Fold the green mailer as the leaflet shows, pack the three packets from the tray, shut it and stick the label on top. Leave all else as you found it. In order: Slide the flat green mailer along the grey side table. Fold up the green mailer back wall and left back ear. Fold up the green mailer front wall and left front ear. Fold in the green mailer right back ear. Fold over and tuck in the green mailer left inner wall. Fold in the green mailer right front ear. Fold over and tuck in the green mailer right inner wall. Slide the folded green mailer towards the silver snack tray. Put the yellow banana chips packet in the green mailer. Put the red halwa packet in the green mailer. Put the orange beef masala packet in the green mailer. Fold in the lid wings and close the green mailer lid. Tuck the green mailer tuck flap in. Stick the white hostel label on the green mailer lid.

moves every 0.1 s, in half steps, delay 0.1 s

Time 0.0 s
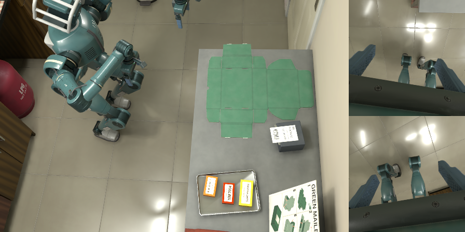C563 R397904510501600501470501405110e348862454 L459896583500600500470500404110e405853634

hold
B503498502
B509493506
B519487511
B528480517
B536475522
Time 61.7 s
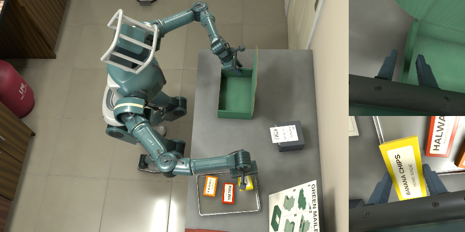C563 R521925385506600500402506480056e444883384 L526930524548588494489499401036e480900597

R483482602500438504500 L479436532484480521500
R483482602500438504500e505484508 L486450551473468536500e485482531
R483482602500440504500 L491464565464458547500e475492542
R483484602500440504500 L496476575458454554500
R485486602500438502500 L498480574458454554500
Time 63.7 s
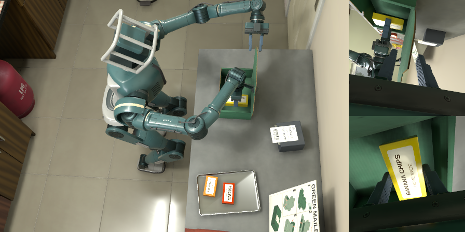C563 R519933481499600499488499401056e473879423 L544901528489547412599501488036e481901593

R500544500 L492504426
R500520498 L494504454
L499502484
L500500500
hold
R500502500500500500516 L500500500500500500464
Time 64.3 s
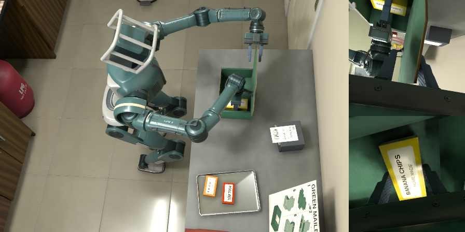C563 R519941481500600500488500401056e473885422 L542902516489547413599501488036e483902589

R500498500
R500490500
R500452500
R500414500
R497396492
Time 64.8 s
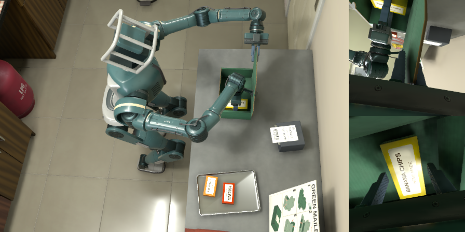C563 R519937481500600500488500401072e473883422 L542902516489547413599501488004e483902589

R496404476
R489434445e475466460 L500500500
R481466415e464482433
R477490400e457496419 L500500500
R477500398
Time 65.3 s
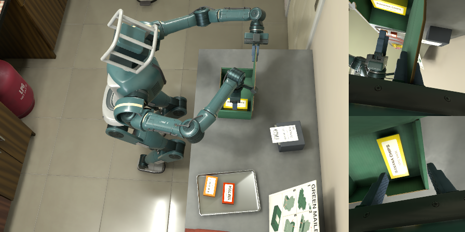C563 R516917470500600500488500401072e468873414 L542902516489547413599501488002e483902589

R479504397
R479506397500504502500
R483508397500524502500
R487510395500546500500
R491514394498556500500
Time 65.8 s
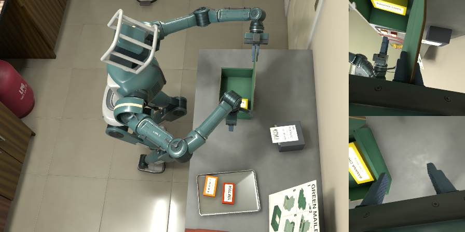C563 R511918443500600501481500402072e455876395 L542902516489547413599501488002e483902589

R493514396498560500500
R495514396498562500500
R493516396500560500500e453506466
R491516396500560500500
R489514397498560498500
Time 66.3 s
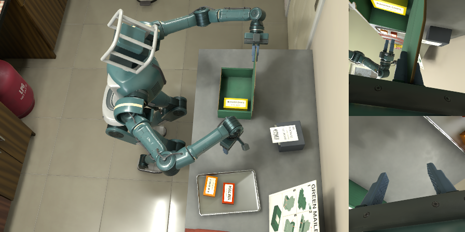C563 R509922415500600500433500426072e442880384 L542902516489547413599501488002e483902589

R487518397498560500500
R487518397498560500500
R487518397498560500500
R487516397500560500500
R487516397500560500500
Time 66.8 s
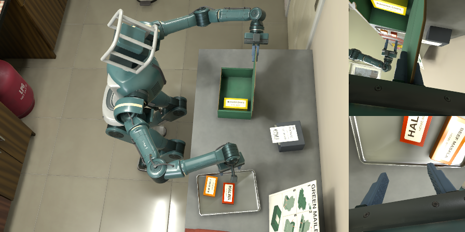C563 R506926388500600500404500472072e433883378 L542902516489547413599501488002e483902589

R488516405498556500500
R493510440498536498500
R498504478
hold
hold
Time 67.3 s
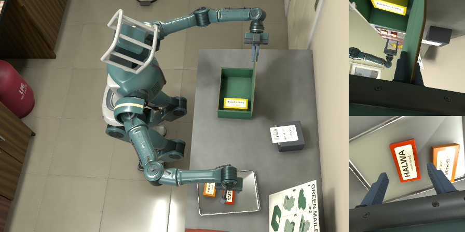C563 R504929369500600501401500511072e430886376 L542902516489547413599501488002e483902589

hold
R500498500
hold
hold
R502500502
hold
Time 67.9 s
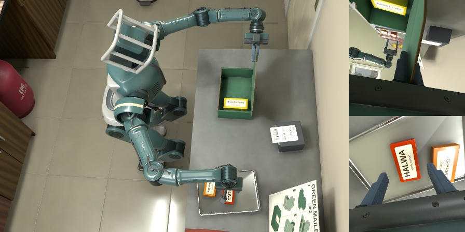C563 R504929369500600500401500510072e430885376 L542902516489547413599501488002e483902589

hold
R500534496500502502495
R499564494
R498564494500502500500
R500540498
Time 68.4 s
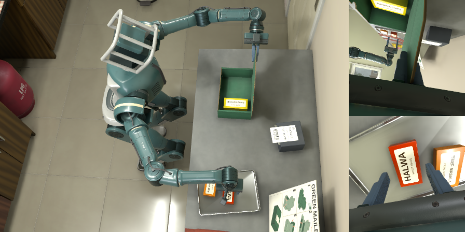C563 R504936368499600500401499511067e430887376 L542902516489547413599501488002e483902589

R500518500
hold
hold
R500500500
R500500500500500500497
hold
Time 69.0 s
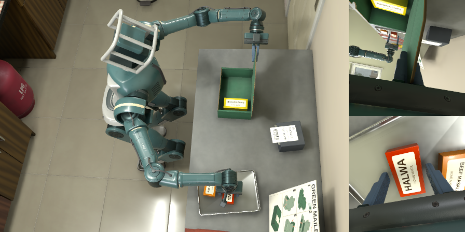C563 R504941368500600500401500512067e429889375 L542902516489547413599501488002e483902589

R500500500500500500497
hold
R500500500500500500497
hold
R500500500500500500497
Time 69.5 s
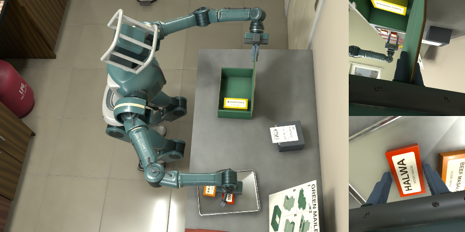C563 R504941368500600500401500512059e429889375 L542902516489547413599501488002e483902589

hold
R500500500500500500497
hold
R500500500500500500497
hold
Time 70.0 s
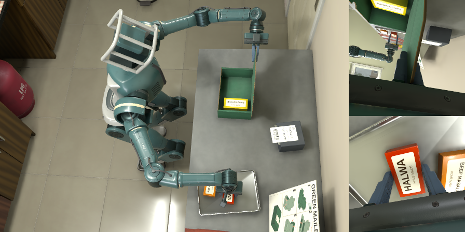C563 R504941368500600500401500512053e429889375 L542902516489547413599501488002e483902589

R500500500500500500497
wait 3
R501456510e500480502
R504418524500496500500e506468505
R509420557500480500500
R511450587500462500500
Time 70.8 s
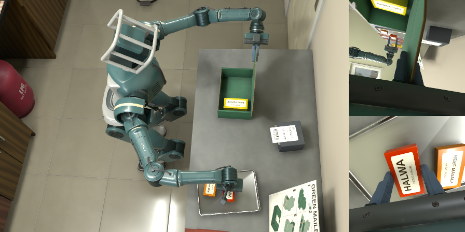C563 R504935369500600500401500511051e430886376 L542902516489547413599501488002e483902589

R515468603500450500500
R515476609500446502500
R515480609502444502500
R513480609502444500500e538482523
R511480609502444500500e536480525
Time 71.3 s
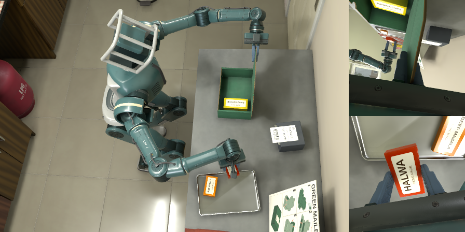C563 R508924397500600500405500468051e436882379 L542902516489547413599501488002e483902589

R511482609500444500500e541484529
R509484610500444500500e543484532
R505486610500444500500
R505486612502446502500
R505488612502446502500
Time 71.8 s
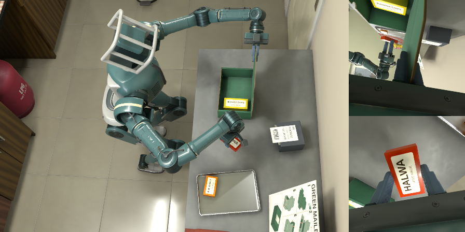C563 R510919423500600499430500428051e447878388 L542902516489547413599501488002e483902589

R509490610502444500500
R513494609500446500500
R517496611500452500500e552486568
R519498611500460500500e551486576
R521500609502478500500e547490580
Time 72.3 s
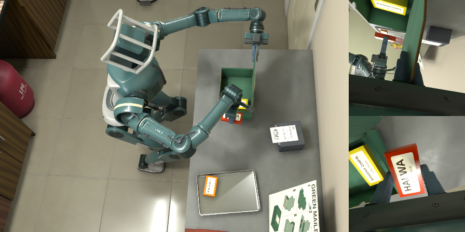C563 R513917455500600500477499403051e461875403 L542902516489547413599501488002e483902589

R521500609
R521500609500500498500
R519500609
R519500611
R521506607
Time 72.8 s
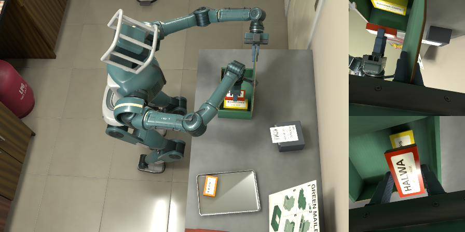C563 R518917484500600499487499401051e472873426 L542902516489547413599501488002e483902589

R518534591
R514566567
R507592536
R503600512
R500578500
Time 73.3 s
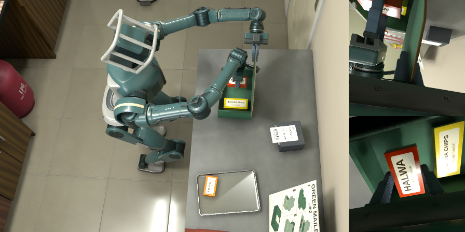C563 R522929505500600500487499401051e477879446 L542902516489547412599501488002e483902589

R500546498
R500518500
hold
hold
hold
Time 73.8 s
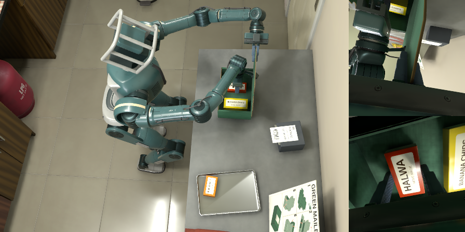C563 R522941505500600500487500401051e478885445 L542902516489547413599501488002e483902589

hold
hold
R500498498
hold
R500500498
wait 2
R500498500500500500526
R500488500
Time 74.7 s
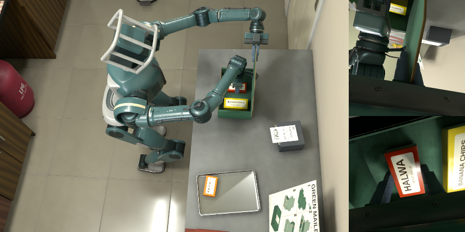C563 R522941505500600500487500401052e478885445 L542902516489547413599501488002e483902589

R500452500
R500414498
R497396490
R494404476
R489434447e486460453
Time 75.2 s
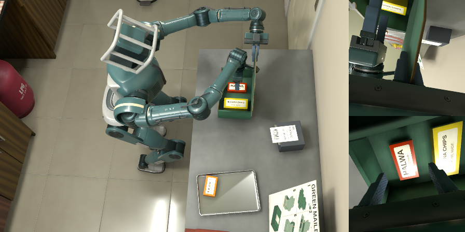C563 R522923504500600500487500401077e477878445 L542902516489547412599501488002e483902589

R485466417
R481490399
R481500397500500502500
R481502397
R479502395
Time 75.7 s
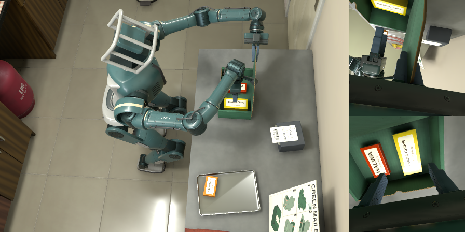C563 R518917481500600500487500401077e472873425 L542902516489547413599501488002e483902589

R479502395500502502500
R479504395500508502500
R479504397500526500500
R477504398498544500500e448502430
R469504400498554500500e442500433
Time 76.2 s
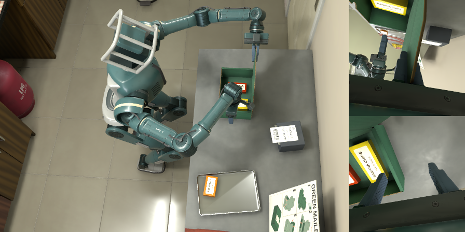C563 R512918453500600501475501403077e461876402 L542902516489547413599501488002e483902589

R458506405500556500500
R448510410500554500500
R441512415500554502500
R439512417498554502500
R439512415498554500500
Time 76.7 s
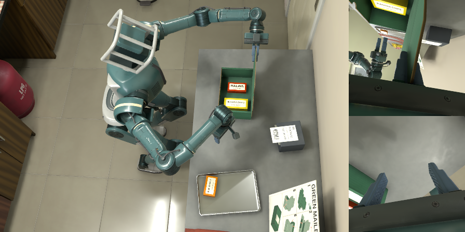C563 R501920431500600500435500424077e443878385 L542902516489547413599501488002e483902589

R448514412500554500500
R458516405500556500500
R470518402500554500500
R479520399500554500500
R485520397498554502500
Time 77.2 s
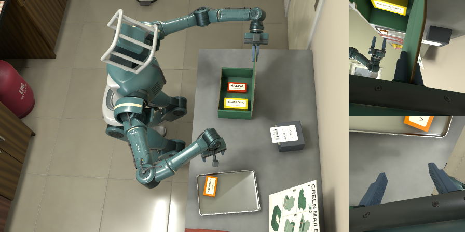C563 R488924404501600501405501470077e423885374 L542902516489547413599501488002e483902589

R487520397498554502500
R487520399498554500500
R488518405498550498500
R491510439500532500500
hold
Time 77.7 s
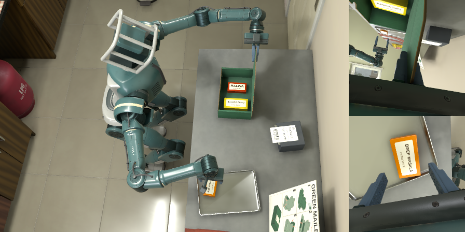C563 R485929378500600500402500518077e412890371 L542902516489547413599501488002e483902589

hold
hold
hold
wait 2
R500500502
hold
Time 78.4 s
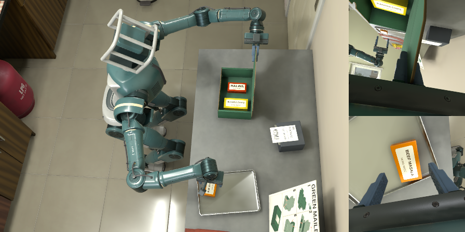C563 R484929377500600500402500519077e412890371 L542902516489547413599501488002e483902589

hold
hold
R498534500500500500492
R498564498
R498562496500502500500
R500540498
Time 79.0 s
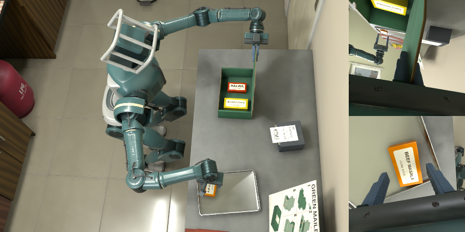C563 R484936377500600500402500519069e411891371 L542902516489547412599501488002e483902589

R498520500
hold
R500500500
hold
R502500500500500500497
hold
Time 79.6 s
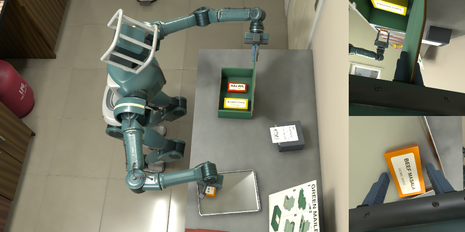C563 R484941377500600500402500520069e410892370 L542902516489547412599501488002e483902589

hold
R498498500500500500497
hold
R500500500500500500497
hold
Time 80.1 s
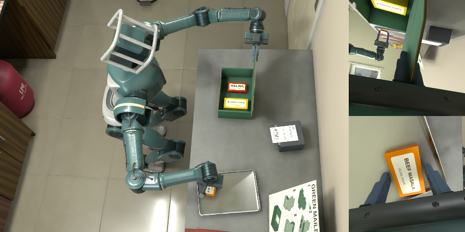C563 R484941377500600500402500520063e410892370 L542902516489547413599501488002e483902589

R500500500500500500497
hold
R500500500500500500497
hold
R500500500500500500497
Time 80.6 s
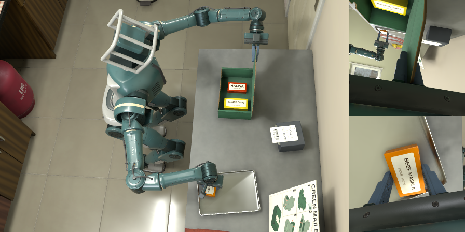C563 R484941377500600500402500520054e410892370 L542902516489547413599501488002e483902589

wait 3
R500500500500500500497
hold
hold
R503458508e504486502
R504420520e510480503
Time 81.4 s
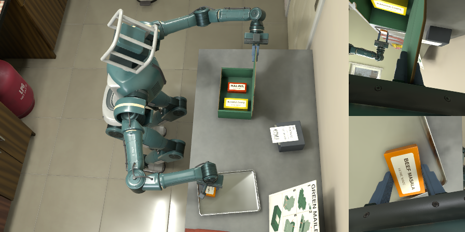C563 R484941377500600500402500520052e410892370 L542902516489547413599501488002e483902589

R508420551500498498500e518478504
R511448579
R512466597498498500500
R513474603500496502500
R515478605
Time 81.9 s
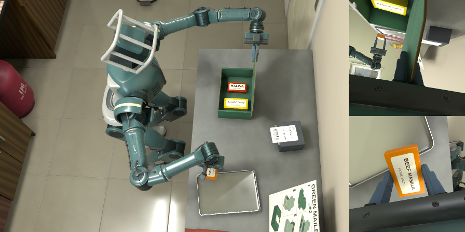C563 R487925395500600499402501518052e416887372 L542902516489547412599501488002e483902589

R519478603500498500500
R529480600e564470527
R540484595500498500500e571466534
R554486590502496500500
R562488587502496500500
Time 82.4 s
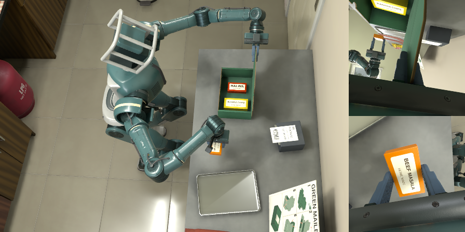C563 R494920421500600499401500516052e432880378 L542902516489547413599501488002e483902589

R563490585
R561490585500498498500
R556492590500496498500
R546494594e564480571
R533496600
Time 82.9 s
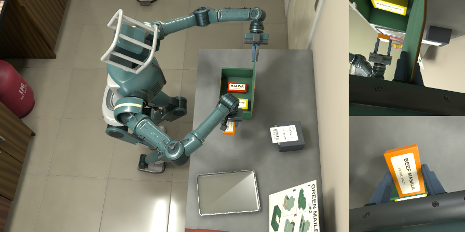C563 R510917445500600500401500513052e453875394 L542902516489547412599501488002e483902589

R523498602
R517500605
R517500605
R517498605
R517502605
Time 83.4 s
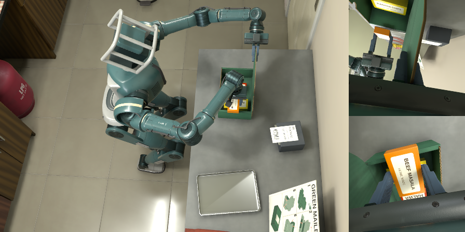C563 R515917472500600500401500513052e467872413 L542902516489547412599501488002e483902589

R516516599
R513538587
R509568555e518524543
R504588522
R500574502
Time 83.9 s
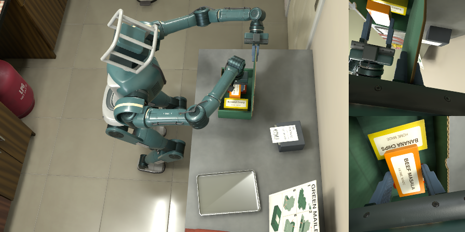C563 R519927494499600500401499513052e474875433 L542902516489547412599501488002e483902589

R500546500
R500520500
hold
hold
R500502498500498500514
R500492498
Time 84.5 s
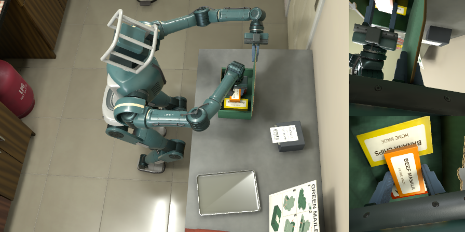C563 R519936494500600500401500513052e475879433 L542902516489547412599501488002e483902589

R500454500
R500416498
R496404482504502498500
R495414460508502497500
R490438433520502496500
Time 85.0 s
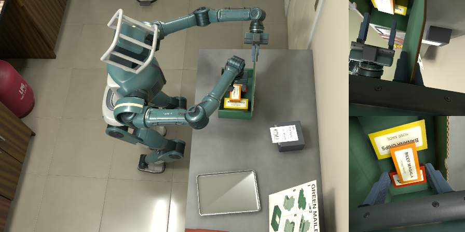C563 R518922492500600501401500513066e474873431 L542902516489547412599501488002e483902589

R487462413534502493500
R484480401539504491500
R483486399539504491500
R484488401540504493500
R483488399540504493500
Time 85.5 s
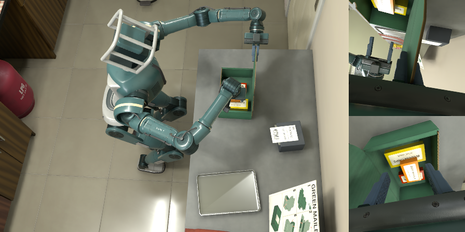C563 R515911470508596528401504516066e461876401 L542902516489547412599501488002e483902589

R483488399539504491500e410540413
R492486404539502491500e418536433
R524482428538502493500e455530466
R560480453534504493500e500520498
R580478467532504493500
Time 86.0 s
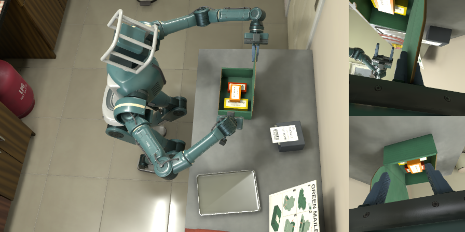C563 R514907445516578560402505520066e441887381 L542902516489547413599501488002e483902589

R582478469531504491500
R582478471533504491500
R582480477533504491500
R584486493531504491500
R581492513531504491500
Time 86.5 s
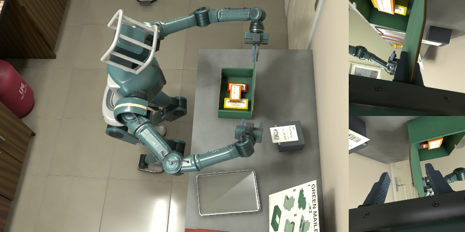C563 R535901437523556580403505525066e451891388 L542902516489547412599501488002e483902589

R558498545533504491500
R528500568532502493500
R481502558520498496500
R445502539508492497500
R437502533502488500500
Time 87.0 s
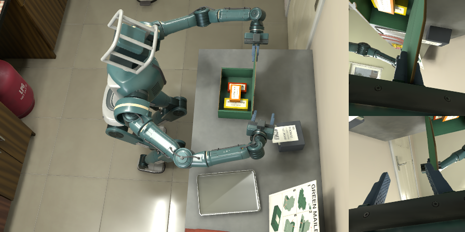C563 R546900448526531591404504527066e458899395 L542902516489547412599501488002e483902589

R450502546500484500500e485498485
R469502559498482500500e509496507
R487502563498486500500e522500520
R499502564500492500500e526502524
R505502558
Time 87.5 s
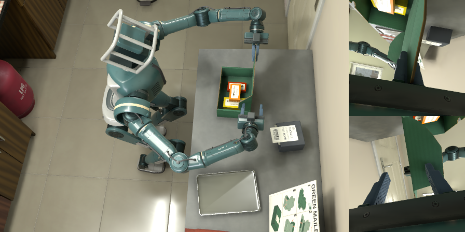C563 R535901459515531594401505515066e455900392 L542902516489547413599501488002e483902589

R503502536500500500500
hold
hold
hold
R503500512500500500460
